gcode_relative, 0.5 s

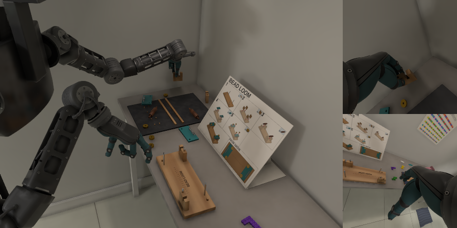R 433 -155 298, 0 0 -100, 100 0 0, 96, tips 15 -12 123, 24 105 124, 6 106 125, -10 40 66. L 455 742 123, -1 1 -100, 35 -94 -1, 12, tips 15 -34 125, 25 -59 126, 7 -61 125, -10 -42 57. Base. Camera 643 -758 866, -12 82 -56, 99 14 0

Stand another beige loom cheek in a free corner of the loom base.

T2 G91 G1 X-0.1 Y0.1 Z28.9 A0.0 B0.0 C0.0 S0.0
T2 M100 (ring) -1.1 -1.6 -1.4
